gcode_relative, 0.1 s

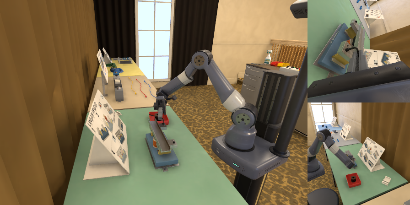R 415 -260 140, 54 79 -30, 28 16 95, 4. Base. Camera 873 496 586, -45 -81 -38, -88 48 2

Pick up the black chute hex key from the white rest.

G91 G1 X1.6 Y0.5 Z0.0 A0.0 B0.1 C3.6 S0.2
